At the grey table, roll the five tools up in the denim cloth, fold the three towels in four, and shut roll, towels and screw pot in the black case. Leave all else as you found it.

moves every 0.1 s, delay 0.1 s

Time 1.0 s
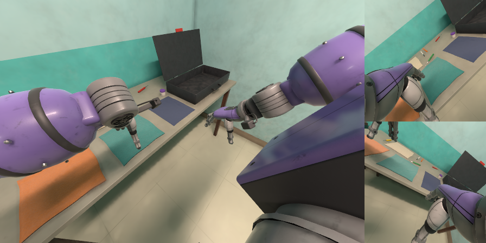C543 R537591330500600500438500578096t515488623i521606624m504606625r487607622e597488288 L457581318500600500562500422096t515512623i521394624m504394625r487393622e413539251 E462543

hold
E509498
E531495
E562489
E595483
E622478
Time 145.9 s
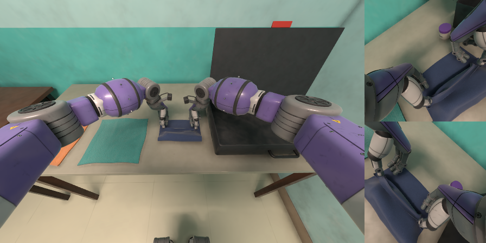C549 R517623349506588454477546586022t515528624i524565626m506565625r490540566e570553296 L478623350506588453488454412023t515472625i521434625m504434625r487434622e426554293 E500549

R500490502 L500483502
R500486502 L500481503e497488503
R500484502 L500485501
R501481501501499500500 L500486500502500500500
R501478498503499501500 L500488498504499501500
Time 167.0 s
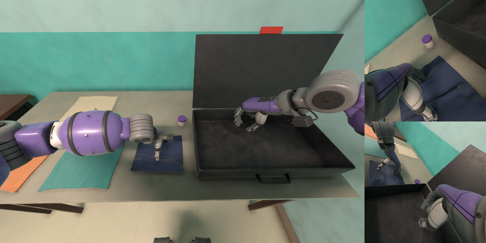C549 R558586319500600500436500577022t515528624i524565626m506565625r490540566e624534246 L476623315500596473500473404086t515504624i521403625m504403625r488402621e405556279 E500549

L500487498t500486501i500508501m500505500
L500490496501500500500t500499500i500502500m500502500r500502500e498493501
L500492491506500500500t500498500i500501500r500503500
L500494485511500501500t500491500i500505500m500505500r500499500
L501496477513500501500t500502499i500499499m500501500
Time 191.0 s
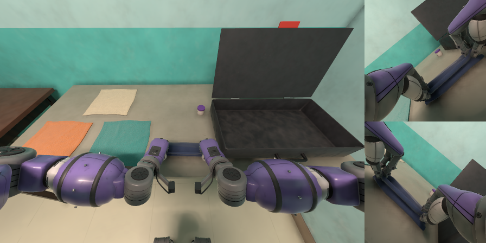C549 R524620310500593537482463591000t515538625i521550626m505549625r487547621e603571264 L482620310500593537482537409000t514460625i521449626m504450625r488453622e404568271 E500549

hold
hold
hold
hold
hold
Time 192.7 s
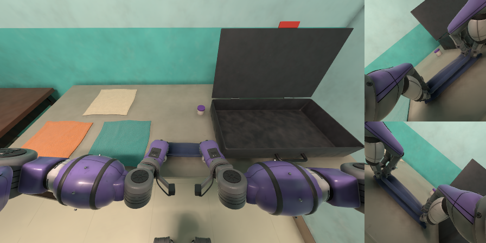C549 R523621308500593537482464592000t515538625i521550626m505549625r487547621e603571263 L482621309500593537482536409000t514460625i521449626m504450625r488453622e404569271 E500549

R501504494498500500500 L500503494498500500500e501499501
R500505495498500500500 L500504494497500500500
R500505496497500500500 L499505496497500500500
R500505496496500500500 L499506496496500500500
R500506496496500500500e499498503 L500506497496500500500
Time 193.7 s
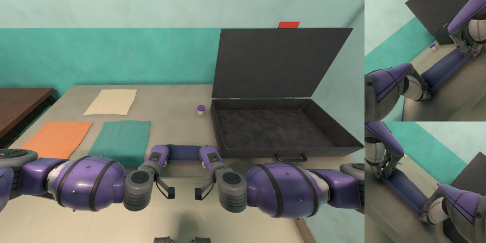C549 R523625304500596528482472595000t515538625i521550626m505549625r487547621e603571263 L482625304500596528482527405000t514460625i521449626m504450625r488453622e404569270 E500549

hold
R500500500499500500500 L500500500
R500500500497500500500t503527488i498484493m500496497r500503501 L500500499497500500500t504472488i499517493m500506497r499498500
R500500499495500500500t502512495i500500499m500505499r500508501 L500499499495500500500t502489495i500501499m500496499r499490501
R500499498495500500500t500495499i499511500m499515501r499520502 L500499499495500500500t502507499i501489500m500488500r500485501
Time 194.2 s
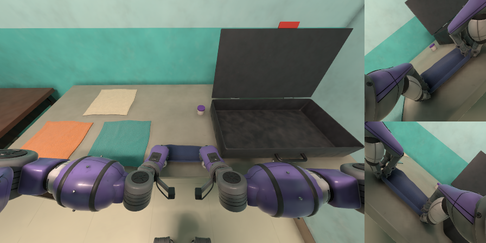C549 R524625303500597526482474595000t515538625i522550626m505549625r487547621e603571263 L482626304500597526483526405000t514460625i520449626m504450625r488453622e404569270 E500549

R500498497494500500500t499488500i498515501m500516501r500514500 L500499497494500500500t503512499i503485500m500488500r500484500
R500499497494500500500t500485501i498516500m500513501r501508499 L500499496494500500500t502514499i502484498m500487500r501490499
R500499497494500500500t500491500i499512498m500506500r501504499 L500499497494500500500t500509500i501490499m500493500r500494499
R500500496495500500500t500498500i499503499m500501500 L500499496495500500500t500503500i500497500
R500500494496500500500i500498500 L501500494496500500500i499501501
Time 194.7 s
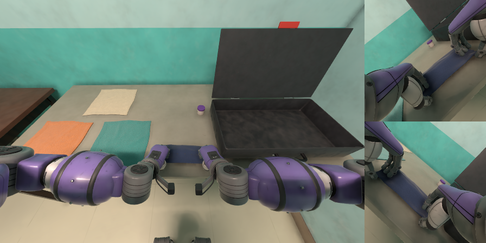C549 R524625301500599515483485597026t515527624i521568626m504567625r488564622e603569265 L482625302500599515483515403025t516473624i522433625m504434625r488434622e403567271 E500549

R500500492496500500500 L501500493496500500500t500499500
R500500491496500500500 L500500491496500500500e501498502
R500500491496500500500 L500500490496500500500
R500500490496500500500 L500501490496500500500
R500500490496500500500 L500501491496500500500
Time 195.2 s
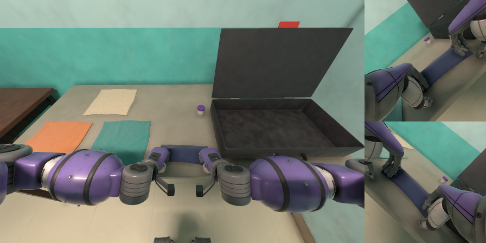C549 R524625297500600508483492598024t515527624i521566626m504566625r488566622e604569264 L482625297500600508483508402024t515473624i521434626m504433625r487433622e403566272 E500549

R500501492496500499500 L500501491496500500500
R500501494496500500500 L500500493496500500500
R499499495496500500500 L500499495496500500500
R500496497495500500500e500493506 L500496498495500500500
R500491500493500500500 L499491500493500500500
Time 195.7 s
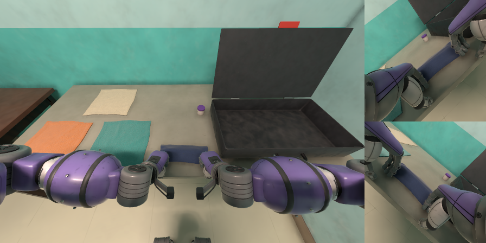C549 R524625292500600500483500598024t515527624i521566626m504566625r488566622e604569264 L482625293500600500483500401024t515473624i521434626m504433625r487433622e403566271 E500549

R501486501492500500500 L498485501492500500500
R502481501492500500500 L498481501492500500500
R503477504495498500500 L496478505495502500500e495481506
R504475508499496500500 L493478512499503500500
R506471518502496500500 L489477525502505500500
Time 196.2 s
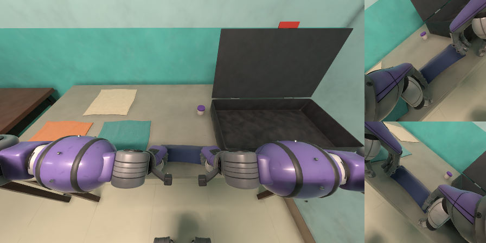C549 R524617293500599488482512598024t515527624i521566626m504566625r488566622e605562268 L481617293500599488482488402024t515473624i521434626m504433625r487433622e401559274 E500549

R508470524503496501500 L486477533503505500500
R506480518502497501500 L489485525
hold
hold
hold
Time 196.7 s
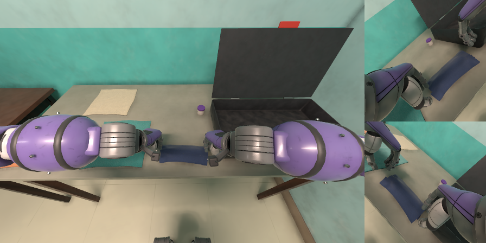C549 R527606301500600491476509597024t515527624i521566626m504566625r488566622e609555268 L476608304500600491476491403024t515473624i521434626m504433625r487433622e396551273 E500549

L500500500
R499502502 L501501502
R498510510501503499500 L504507509502497500500
R497518519503507499500e489509508 L508513517503493500500
R496520522503508500500 L508516519503492500500
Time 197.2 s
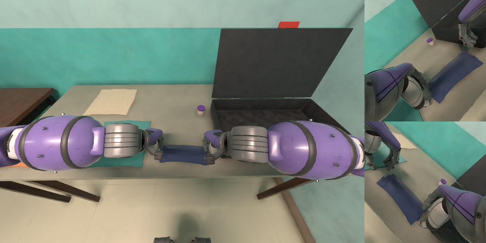C549 R527609304500600492479508597024t515527624i521566626m504566625r488566622e607556269 L478610307500600493480493402024t515473624i521434626m504433625r487433622e397552274 E500549

R496519519503508500500 L507516517503492501500
R497518513504509499500 L505515511503491501500e514510509
R499516508504508499500 L504514507503492500500
R500515504502505500500 L502514504502495500500
R500515501 L500514501
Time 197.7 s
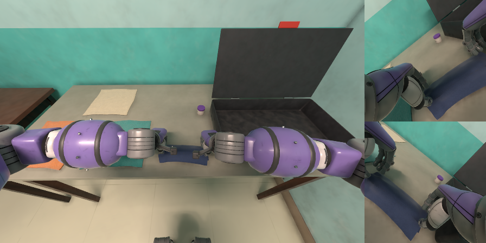C549 R525618312500600498494502600024t515527624i521566626m504566625r488566622e601563272 L481619314500600497494497400024t515473624i521434626m504433625r487433622e404558278 E500549

R499513500 L500513500
R500511500 L500511499
R500508500 L500508500
R500506500 L500506500
R500505500 L500504500
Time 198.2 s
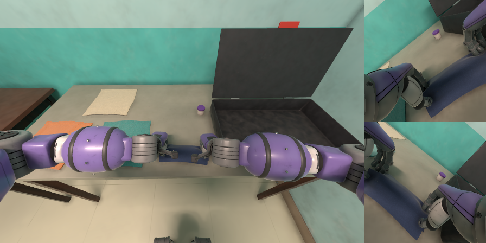C549 R525624312500600498495502600023t515527624i521566625m504566625r488566622e600566271 L481624314500600498495498400024t515473624i521434626m504433625r487433622e406562277 E500549

R500505499i501501500 L500503500
L500503500
R500504499i501503501
Ri501505501 Li501500499
hold
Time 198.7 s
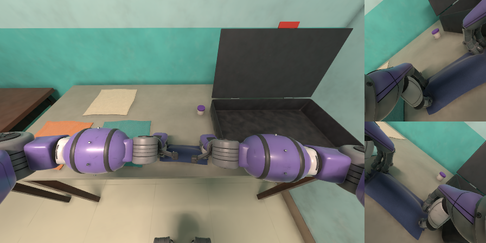C549 R525625312500600499495501600022t515527624i521563625m504566625r488566622e600567271 L481626314500600498495498400024t515473624i521434626m504433625r487433622e406562277 E500549

Ri500506501
Li500499500r500502500
Ri500506502 Lt500495499i500502500m500501500r500505500
R501504500i500506502 Lt500491498i499504499m500502499
hold
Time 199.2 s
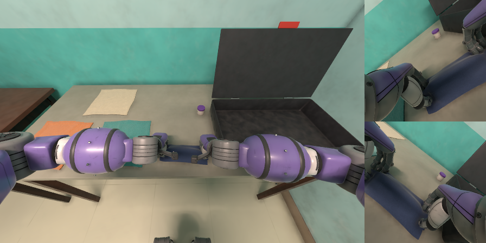C549 R525625312500600499495501600023t515527624i521565625m504566625r488566622e600567271 L481626314500600498495498400021t515471624i521435625m504434625r487436622e406562277 E500549

R501504499501500499500t500495500i500510501m500505500r500505500 L500501500501500500500t500496499i500501500m500501500r501500500
R501503497504500500500t500490500i500517500m500510500r500510500 L500501498502500500500t500509501i500492501m500492501r500491501
R501502495505500500500t500485500i500524499m500515500r500515500e502502497 L500501497502500500500t500522502i500481502m500483501r500482501
R500502495503500500500t500483500i500527497m500517500r500516500e501501499 L500500496t500527502i500477501m500483501r500478500
R500501496i500521497r500512500e500501499 L500500496501500500500i500480500m500485500r500484499
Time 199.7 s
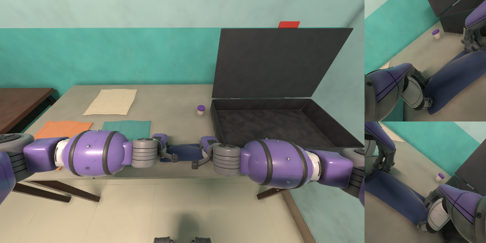C549 R525625310500600505494495600051t515516625i521585625m504579625r488579622e601567269 L481626313500600500495500400040t515479624i521425626m504423625r487425623e405563276 E500549

R500501496e500500498 L500501496i500487499r500491499
R500501496i501504499 L500501496501500500500i501492499
R500500496i501498500 L500500496i501500500r500498500
R500500496i501495501 L500500496i500503500
R500500496i500491502 L500500496i500504501
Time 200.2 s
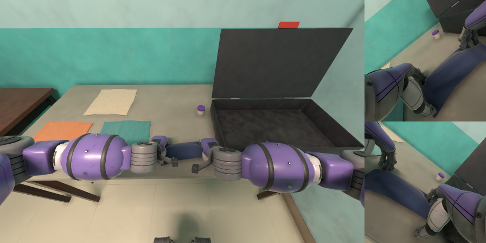C549 R525626308500600505494495600073t515506624i522600623m504588625r488588622e601568269 L480626311500600502495502400068t515494625i521409625m504412625r487412622e405564275 E500549

R500501496i499490502 L500501496
R500501496i499490502 L500501495501500500500
R500500496i500492501 Lt500499500m500501500r500503500
Ri500494501 L500500498t500494500i500504500m500502500r500505500
Lt500490500i500506500m500503500
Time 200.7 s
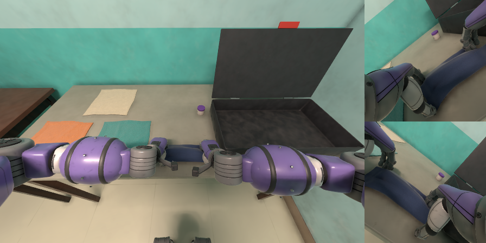C549 R525626306500600505494495600066t515506624i521587625m504588625r488588622e601568268 L480626309500600503495503400066t515493625i521412626m504413625r487413622e405565275 E500549

Lm500503500r500504500
Li500504500m500504500r500504500
Ri501500500 Li500503500m500504500r500506500
Ri500501500 Li500503500m500504500r500506500
Li500503500m500504500r500505500
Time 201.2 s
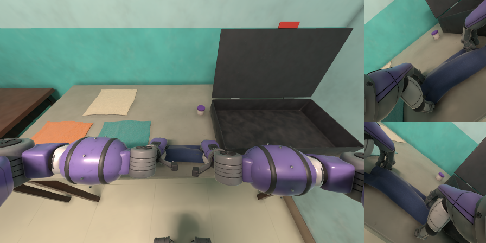C549 R525626306500600505494495600065t515506624i521585626m504588625r488588622e602568268 L480626309500600503495503400051t515484625i521418626m504418625r488421622e405565275 E500549

Ri500501499
Ri500501499 Lm500502500r500503500
Ri500502500 Li500502500m500502500
Rt500501500i500498500m500499500r500499500 Lr500502500
R500497501t500506500i500492500m500493500r500494500 Lr500502500
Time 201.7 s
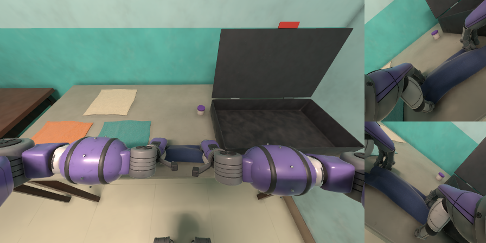C549 R525626306500600505494495600066t515506624i521587625m504588625r488588622e601568268 L480626309500600503495503400047t515484625i521421626m504422625r488426622e405565275 E500549

R500492503t500512500i500488500m500488500r500488500 Lt500499500i500502500m500501500r500502500
R500489503499500500500t500511500i500495500m500489500r500489500 Lm500501500
R500489502497498499500t500504500i500495500m500495500r500495500
R501490501494496499500t500503500i500497500m500497500r500497500 Lm500501500r500501500
R503491499492495499500i500498500m500499500r500495500 Lt500499500i500501500m500502500
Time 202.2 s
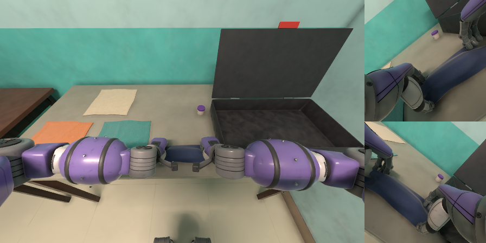C549 R525621307500600502492498600044t515517625i521577625m504576625r488576622e602566269 L480626309500600503495503400045t515483625i521423626m504424625r488428622e405565275 E500549

R505490497490494499500t500499500r500497500 Lr500501500
R506491495489493499500t500503500i500498500m500499500r500498500 Lt500498500r500501500
R504494496492495499500t501511498i500493499m500497499r500502500 Li500502500r500501500
Rt500502500i500499500m499500500 Lm500501500r500501500
Rm500501500 Lr500501500
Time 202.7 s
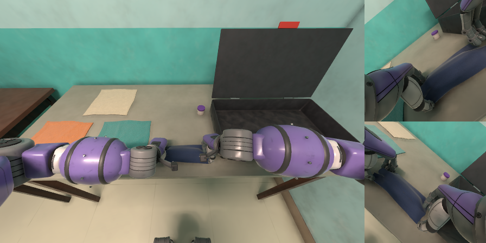C549 R527617305503599486483514598033t515524624i521571625m504573625r488574622e605560270 L480626309500600503495503400042t515482625i521424626m504426625r488430622e405565275 E500549

Lt500498499i500501499m500501500r500502500
Li500501499m500501500
R501502498 Lt500499500
R502505495
R503508493e504500496
R503508492
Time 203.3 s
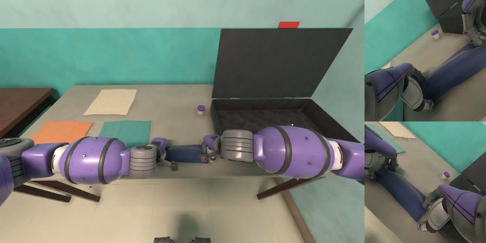C549 R528618304503599486483514598039t515520625i521574625m504575625r488575622e605560270 L480626309500600503495503400039t515480624i521426625m504427625r488432622e405565275 E500549

R502508494
R501508498
R501508500
R500507501
R500507501
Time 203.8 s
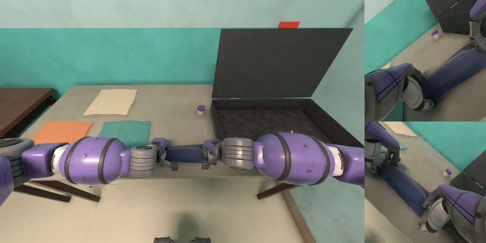C549 R529623302503599486483514598039t515520625i521574625m504575625r488575622e606561268 L480626309500600503495503400038t515480625i521426625m504427625r488432622e405565275 E500549

R500506500
R500505498
R500504496
R500503494i500501500
R501503492
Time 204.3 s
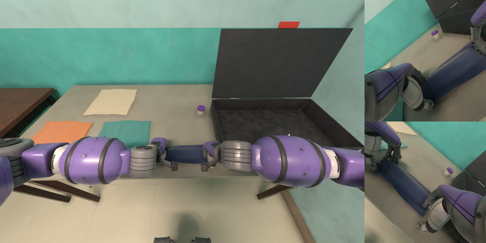C549 R529625301503599487483514598039t515520625i521574625m504575625r488575622e606563267 L480626309500600503495503400038t515480625i521426625m504427625r488432622e405565275 E500549

R501503490m500500501
R501503490
R501503490
R501503489
R501503489
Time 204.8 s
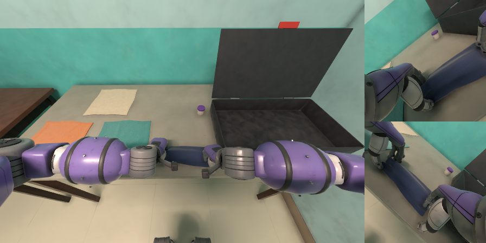C549 R529625297502599487483513598040t515520625i521575625m504574625r488575622e606563266 L480626309500600503495503400038t515480625i521426625m504427625r488432622e405565275 E500549

R501503489i501500501
R501504490
R500504490i501499500
R500504489
R501504488m499500500e501500499
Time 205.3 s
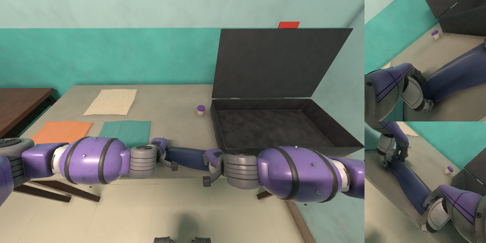C549 R529625293502599488483512598040t515520625i521575626m504574626r488575622e607564264 L480626309500600503495503400038t515480625i521426625m504427625r488432622e405565275 E500549

hold
R501503496
hold
Ri499499501
hold
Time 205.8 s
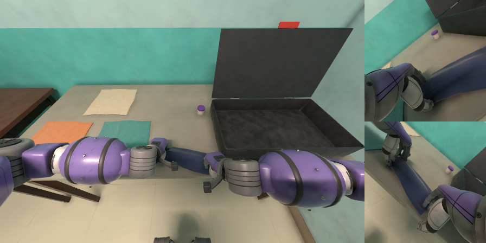C549 R529625290502599487483513598040t515520625i522575625m503574625r488575622e607564264 L480626309500600503495503400038t515480625i521426625m504427625r488432622e405565275 E500549

hold
Ri500498500m501501500 L500494501
Rm501500500 L500489502r500498500e498492504
L499488502498501500500m500499500r500495500
L498489500497501500500t500501500r500494500
L498490497495501500500r500495500
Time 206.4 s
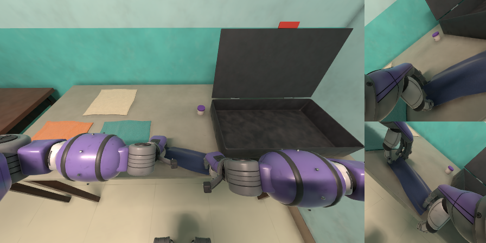C549 R529625290502599487483513598039t515520625i521574626m504574625r488575622e607564264 L480623309500600502495502400039t515480625i521426625m504427625r488430622e404562276 E500549

Ri500499499 L497492495494501501500m500499500
Rm500501500 L495493492494501501500
L495494489494501500500
L494495486494501500500
Ri499500500 L493496485494501501500
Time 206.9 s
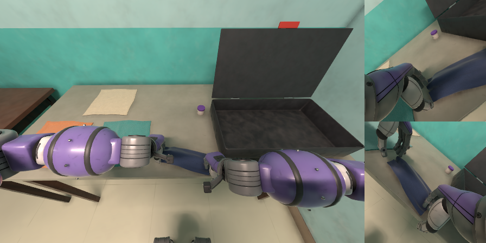C549 R529625290502599487483513598039t515520625i521574625m504574625r488575622e607564263 L478618305499600492493492401040t515481625i521426625m504426625r488425622e402558275 E500549

L496498490
hold
Ri500500501
Rm500501500
R501502499t500498500i500501501m500503500r500502500 L500500501t500496500i500501501m500503500r500503500
R501495499i500502501 L502499506i500504501m500504500r500504500
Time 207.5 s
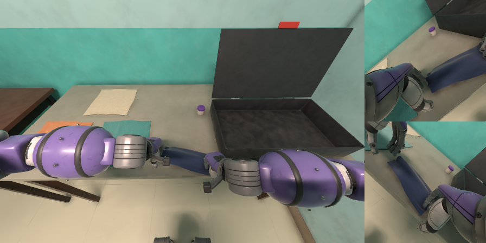C549 R529625290502599487483513598039t515520625i521574625m504574625r488575622e607564264 L476617301499599486492486401040t515481625i521426625m504426625r488425622e400557274 E500549

R501488500i500502500 L504497511i500501500m500501500
R501487502500500500500 L505497512t500489498i500506499m500503499
R500490503501501501500m500499500 L504498511501501499500t500499500i500501500m500501500
R499493505502504501500 L504499511502501498500e501496503
R499496506503506501500 L503500510503501498500
